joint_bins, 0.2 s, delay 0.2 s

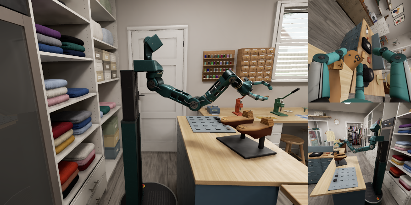R joints 28 63 78 44 -97 53, 746 -239 1265, 90 -26 -36, -10 -90 41, 59, tips 0 -45 153, 40 23 152, -19 11 154. Torso joints 685. Base. Camera 161 -1211 1433, -7 98 -21, 100 7 -2

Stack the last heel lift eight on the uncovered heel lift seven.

122 133 112 102 138 179 75 128 128 128 128 128 128 128 128 128 128 128 128 128
